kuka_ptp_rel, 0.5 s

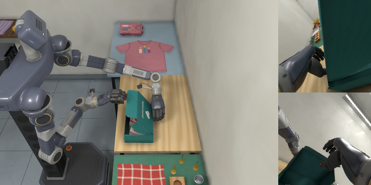R joints -29 -4 -33 109 -102 -59 81, 424 24 219, 93 0 -37, 37 0 93, 43, tips 15 19 124, 21 78 125, 4 76 125, -12 75 122, -28 77 109. L joints 15 63 -61 36 103 -71 -83, 607 35 48, 1 -24 -97, -5 97 -24, 36, tips 16 -21 124, 21 -72 125, 4 -73 125, -12 -73 122, -28 -75 110. Torso joints 549. Base. Camera 523 -896 1178, -1 71 -70, 100 0 -1

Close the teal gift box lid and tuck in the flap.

R: PTP_REL {A1 -2.59, A2 17.01, A3 -0.64, A4 10.89, A5 35.28, A6 -20.27, A7 -32.39}
R: GRIP(43.0)
R: SET_index({index_x 0.4, index_y -0.9, index_z 0.4})
L: PTP_REL {A1 0.06, A2 -0.02, A3 -0.02, A4 0.12, A5 -0.03, A6 0.02, A7 0.06}
